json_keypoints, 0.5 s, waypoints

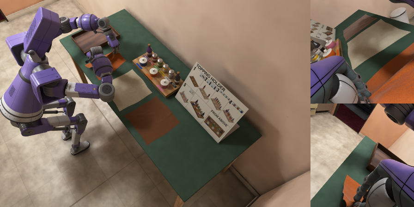R 415 -13 70, 1 1 -100, -1 100 1, 0, tips 17 35 123, 23 49 124, 5 45 124, -10 43 56. L 594 -11 69, 0 -1 -100, 0 100 -1, 0, tips 15 -36 126, 23 -49 125, 7 -49 126, -10 -44 56. Base. Camera 93 -1194 1367, 31 42 -85, 80 -61 -1
{"right": {"points": [414.7, -13.8, 189.6, 415.5, -22.7, 69.5, 415.4, -2.7, 69.7], "thumb": [16.6, 34.9, 123.2], "index": [23.0, 48.7, 123.8], "middle": [5.4, 44.7, 124.4], "ring": [-9.9, 42.8, 55.8]}, "left": {"points": [594.4, -9.7, 189.4, 594.2, -1.3, 69.3, 594.3, -21.3, 69.5], "thumb": [14.9, -36.2, 125.6], "index": [23.4, -48.8, 124.8], "middle": [7.4, -49.0, 126.4], "ring": [-9.9, -43.6, 55.6]}, "base": [0.0, 0.0, 0.000]}

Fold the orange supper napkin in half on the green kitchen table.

{"right": {"points": [414.3, -31.9, 228.1, 414.9, -40.8, 108.0, 414.7, -20.8, 108.2], "thumb": [16.3, 40.4, 121.5], "index": [22.6, 47.2, 123.2], "middle": [5.2, 42.7, 123.1], "ring": [-9.9, 41.9, 56.4]}, "left": {"points": [594.4, -29.6, 229.0, 594.1, -21.3, 108.9, 594.2, -41.3, 109.1], "thumb": [15.7, -52.7, 120.2], "index": [22.1, -44.6, 123.1], "middle": [5.8, -41.4, 122.6]}, "base": [0.1, -0.1, 0.000]}
